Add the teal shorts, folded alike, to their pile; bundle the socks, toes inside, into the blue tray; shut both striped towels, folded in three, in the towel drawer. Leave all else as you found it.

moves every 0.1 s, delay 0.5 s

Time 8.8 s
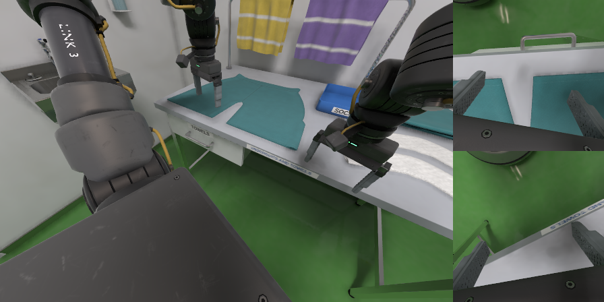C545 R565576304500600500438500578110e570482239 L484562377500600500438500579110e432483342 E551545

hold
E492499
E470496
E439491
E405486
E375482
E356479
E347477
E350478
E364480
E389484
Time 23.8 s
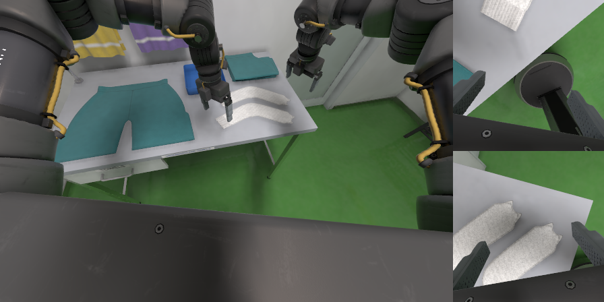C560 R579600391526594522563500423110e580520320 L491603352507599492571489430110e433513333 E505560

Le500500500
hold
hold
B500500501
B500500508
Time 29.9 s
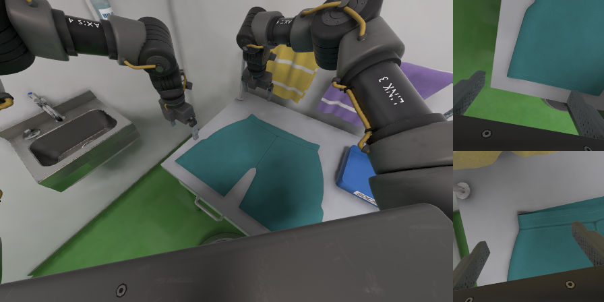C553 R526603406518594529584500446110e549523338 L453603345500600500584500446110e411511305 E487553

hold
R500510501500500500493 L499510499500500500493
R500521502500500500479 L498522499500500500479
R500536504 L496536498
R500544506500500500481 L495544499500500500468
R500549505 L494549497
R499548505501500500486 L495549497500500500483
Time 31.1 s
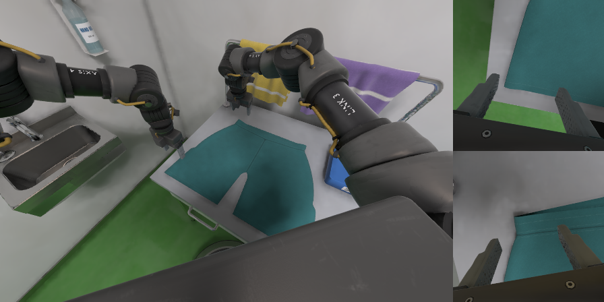C552 R520622408517594529586500449069e543535342 L447623342500600500586500449069e406523305 E485552

R501504500e501507500
hold
hold
hold
R500502500 L501502500
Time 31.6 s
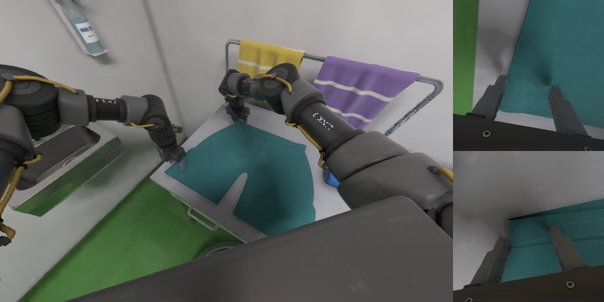C552 R520641410518594529586500449056e538553341 L445642341500600500586500449056e406538308 E485552

R500505499 L501505500
R501507498 L502507499
R501507498 L501507499500501500500
hold
R500502499 L500501500
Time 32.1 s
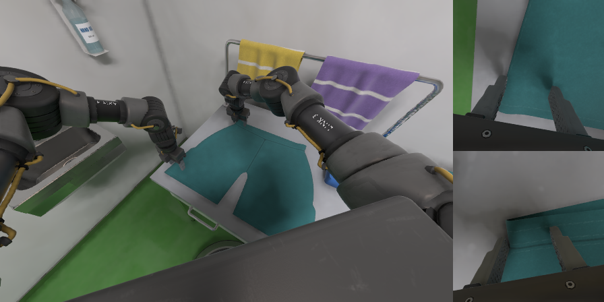C552 R520641410518594529586500449056e538553341 L444642341500600500586500449056e405538308 E485552

hold
hold
R500501500 L500501500
R500502501 L500502500
R501503501 L500503500
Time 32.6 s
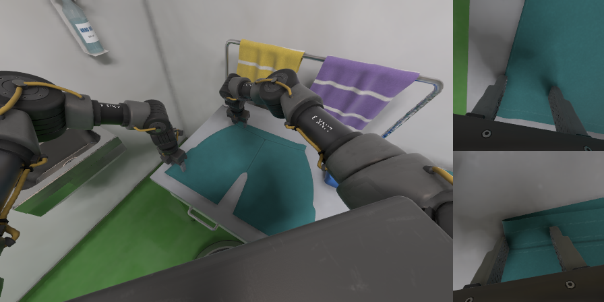C552 R520644410518594529586500449056e538555342 L445645341500600500585500448056e406540308 E485552

L500503500
R501503501 L500503500
L500503500
hold
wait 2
R500503501
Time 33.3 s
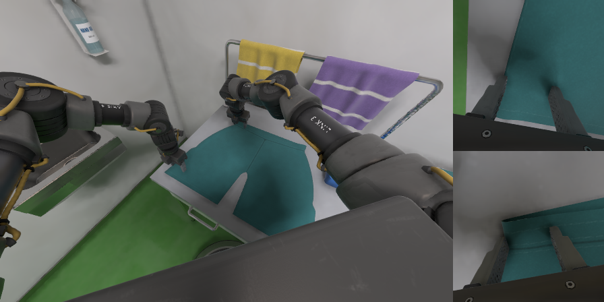C552 R520645410518594529586500449056e537556342 L445645341500600500585500448056e406541309 E485552

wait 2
R501503501500500500493 L500503500499500500494
R502503500 L502503499
R503503499500500500490 L503503498500500500490
R503503499 L503503498
R503504500500500501493 L502503498500500501494
R504504499 L502503498
R503503499500500500496 L502503498500500500495
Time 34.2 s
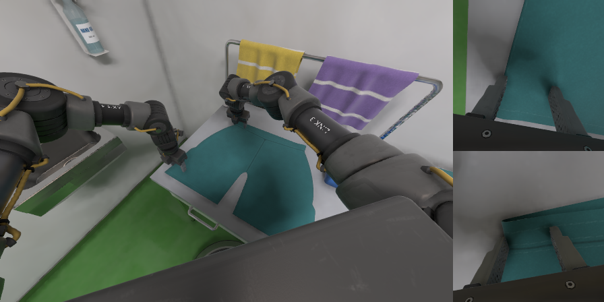C552 R520645410518594529586500449053e537556342 L445645341501600500585499448051e406541309 E485552

R504503499 L503503498
R503504499500500500494 L503503498499500500495
R504504499 L503503498
R504504499500500500495 L503503498499500501495
R504504499 L503503498
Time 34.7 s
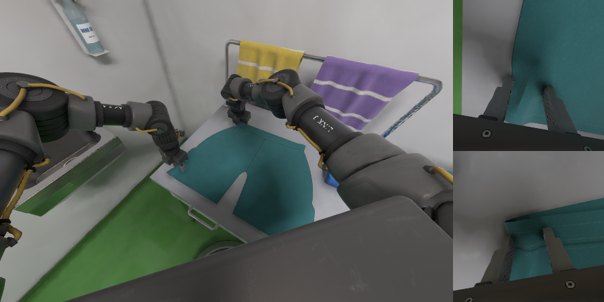C552 R522645410517594529586500449039e540555342 L446645341500600500586500448040e407541309 E485552

R504504499500500500495 L503503498500500500495
R504504499 L503503498
R504504499500500500495 L503503498500500500494
R505503499 L503504497
R505504499500500500492 L504504497499500500492
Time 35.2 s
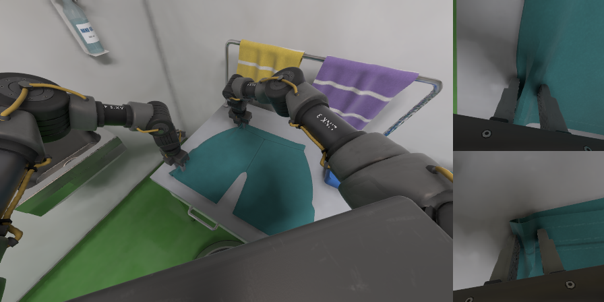C552 R523645409518594530586500449025e542554343 L448645340500600500586500448025e407541309 E485552

R506504498499501500492 L505503496499500500493
R505504498 L505503497499500500494
R505504499 L503503498500500500494
R503504500500500500500 L502504499500500500494
L501503499499500500495
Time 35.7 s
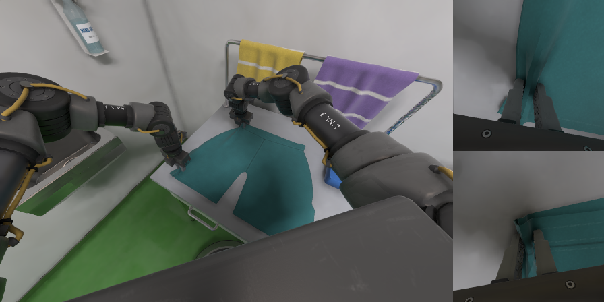C552 R524645408518594530586500449016e545553343 L449645339500600501586500448015e408541309 E485552

R502503500 L501503499499501500495
L501503500499501500495
hold
hold
hold
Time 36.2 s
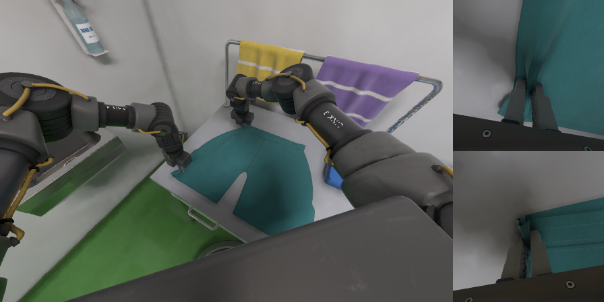C552 R525644407517594529586500448008e547553344 L450645338500600501586500449010e408541309 E485552

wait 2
R502499500501500500500 L501495499499500499500
R503495500502500501500 L502486498499500498500
R504488499503500502500 L504475498498499496500
R504482498504500503500 L506467496497499495500
R505478497505500503500 L508463495497500495500
R506480496505500503500 L510463493497500495500
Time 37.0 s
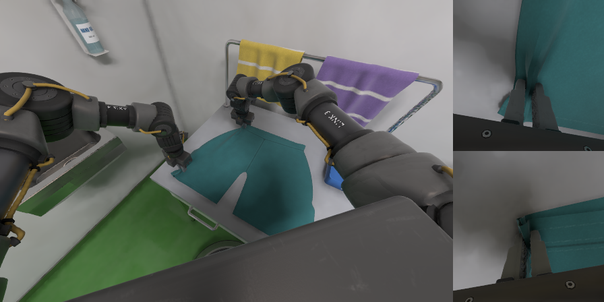C552 R525644407517594529586501448008e547552344 L450645338500600500585500448010e409541309 E485552

R508481496505500504500 L513465492496500495500
R509482496505500504500 L516466491496500494500
R510482495505500504500 L519468490496500494500
R511483494504500504500 L520470488497500495500
R512483493504500504500 L522471487497500495500
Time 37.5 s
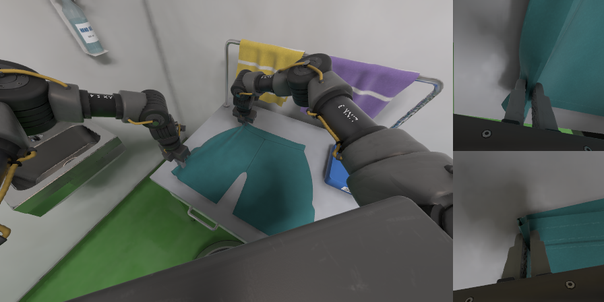C552 R527637406514593535586507449007e559545344 L453632336507600496585492449010e404532307 E485552

R513485492505501503500 L524473486497500495500
R514486492505501503500 L526474485497500495500e504487498
R515487492504501504500 L527476484496500495500e505487498
R516488492504500504500 L528478484496500495500
R516489491504500504500 L529480483497500494500
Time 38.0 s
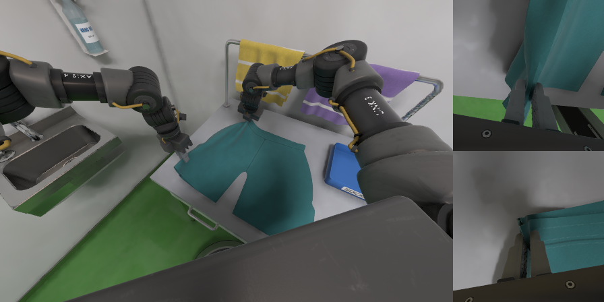C552 R532629403508590543585517450007e573538343 L461616331516598491584482450010e403524304 E485552

R516490491504500503500 L530482482497500495500
R516490490504501503500e526492490 L530484482497500495500
R516491490505501503500 L532486482497500495500
R518493490505501504500 L532488481497500495500
R518495490504500504500 L533490481497500495500
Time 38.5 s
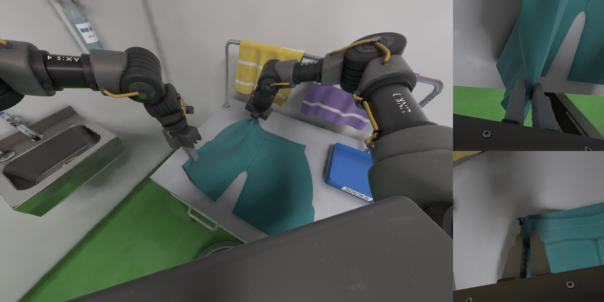C552 R538623400503587549583525450007e585535340 L473605324523596486583473451010e405519304 E485552

R519495490504500503500 L534491481497500495500
R518497490503501503500 L534494481497500495500
R518498489503501502500 L533497480497500494500
R517499489502500502500 L533499480497500494500
R518500489 L533500480498500495500
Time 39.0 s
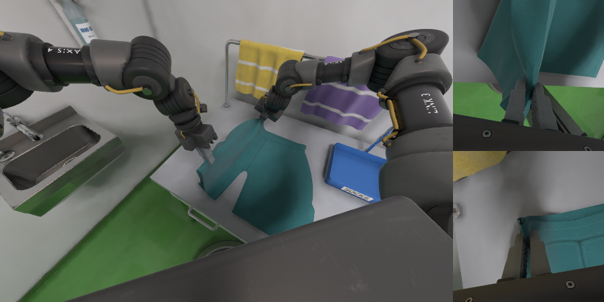C552 R547618394498583556581534452007e601533334 L489597314532593481580463453010e410519305 E485552

R518500490500500502500 L533500481498500496500
R518501490499500501500 L533502481498500497500
R518502490 L533504481
R517503490498499500500 L531506482
R513503492 L525507485500500499500
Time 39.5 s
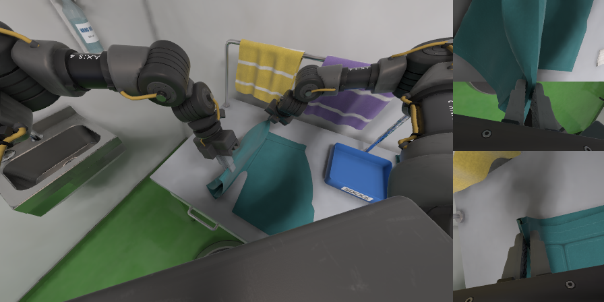C552 R555617389496580560579540453007e611534328 L504595306539589477577455455010e416523308 E485552

R509503494 L518506489
R504502497 L509503494
hold
hold
R500499500
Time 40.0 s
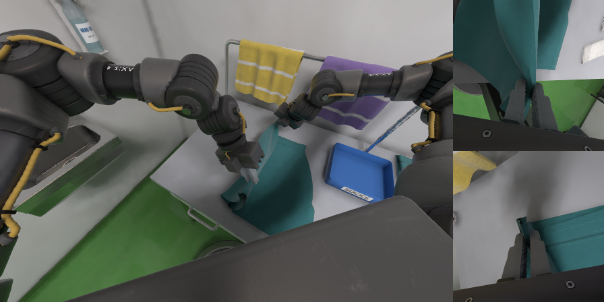C552 R563617384494581559579540453007e620536322 L520596296542587474575451456010e428527310 E485552

hold
hold
hold
hold
hold
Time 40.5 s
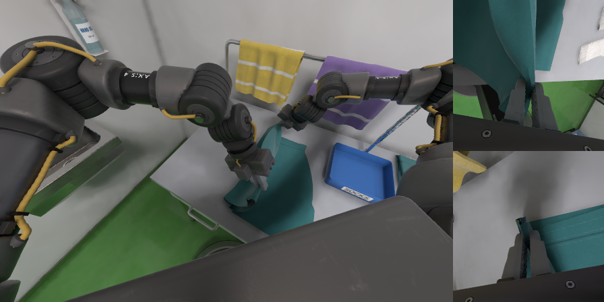C552 R566618383494581558579540453007e623537320 L525598293543587474575450456010e433528311 E485552

hold
R498500501 B500500499
L499500500 B500500497
R497500501 B500500495
R497500501500499500500 L498500500 B500500493
R495500502 L498499500500499500500 B500500492
R494499502500499500500 L497499500 B500500490
R491499503500498500500 L495499501500498500500 B500500489
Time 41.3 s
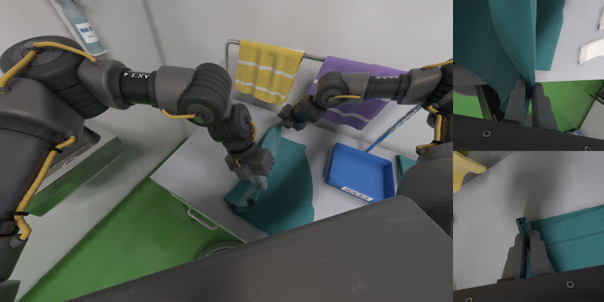C552 R565618383494581558579540453007e623537320 L525598293543587474575450456010e433528311 E485552

R489500503 L494500501500498500500 B500500487
R486500504500498500500e489496508 L493500501500498500500 B500500485
R485500505500498500500e487494509 L493500501500498500500 B500500484
R484499506500497500500e487496509 L492500502500497500500 B500500483
R481499506500497500500 L491500502500497500500e489498499 B500500481
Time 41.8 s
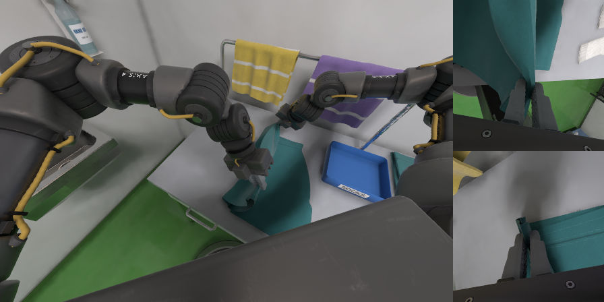C552 R564618384493581558579540454007e621537321 L524598294543587475575450457010e432528311 E485552

R479500506500496500500 L490499502500497500500e490496498 B500500480
R477500506500496500500 L490499502500496500500 B501500480
R475500506500496500500 L489500502500496500500 B501500478
R474499507501496500500 L488500502500496500500 B500500476
R474499507501496500500 L488500502500496500500 B500500476
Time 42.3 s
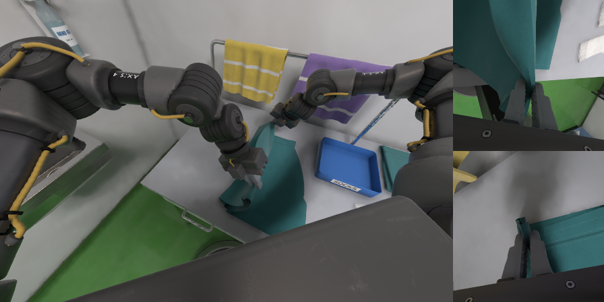C552 R557618386491581558581540457007e616535325 L520598295544587477577450460010e428529311 E485552

R473499505500495500500 L487500501500495500500 B500500476
R470500505500495500500 L486500501500495500500 B500500476
R469500506500495500500 L485500501500495500500 B500500475
R468500506500495500500 L486499501500495500500 B501500475
R468499505500495500500e475498510 L485500501500495500500 B501500474
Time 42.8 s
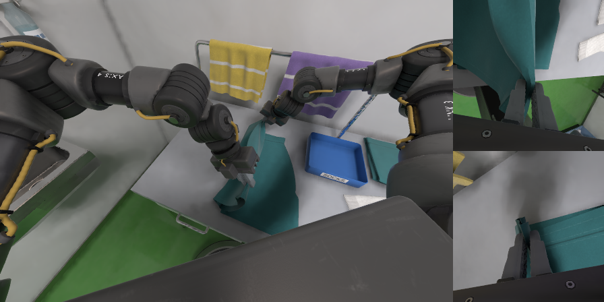C552 R546618389487581557584539462007e608535330 L516598296545587479579450464010e423528310 E485552

R468500504500495500500e475498509 L486500501500495500500 B500500475
R468499503501495501500e476498508 L485500500500495500500 B500500475
R468499502501495501500 L486499499500495500500 B500500476
R468499502500495500500 L485499499500495500500 B501500475
R468500502500495500500 L486500500500495500500 B501500476
